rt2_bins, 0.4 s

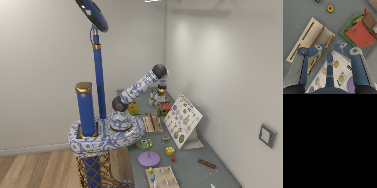R 413 307 145, -4 33 -94, 100 4 -3, 30, tips 0 -23 147, 20 11 146, -20 11 147. Base. Camera -54 -1261 953, 19 90 -39, 98 -20 -1

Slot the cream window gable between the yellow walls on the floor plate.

0 128 130 127 130 133 111 202 128 128 128 128 128 128 128 128 128 128 128 128
